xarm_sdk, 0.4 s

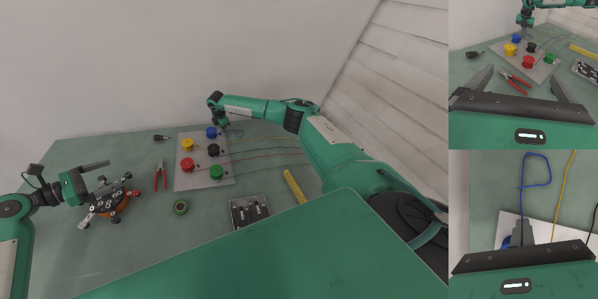R 732 -240 42, 4 -19 -98, -98 -21 0, 1. L 511 249 189, 39 -87 -30, -91 -41 1, 110. Base. Head -20 50. Camera 127 -25 640, 60 -22 -77, -34 -94 0
right.set_servo_cartesian([732.5, -239.7, 42.0, 179.7, -11.1, -77.9])
right.set_gripper_position(10)
left.set_servo_cartesian([510.5, 249.1, 188.8, 177.7, -72.5, -63.5])
left.set_gripper_position(850)
base.move(0.0, 0.0, 0.0)
head.move(-19.8, 50.1)

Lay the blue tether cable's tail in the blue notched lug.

right.set_servo_cartesian([748.7, -238.1, 28.5, 179.9, -18.0, -69.9])
right.set_gripper_position(4)
left.set_servo_cartesian([510.8, 249.2, 188.6, 177.7, -72.5, -63.5])
head.move(-19.7, 50.1)
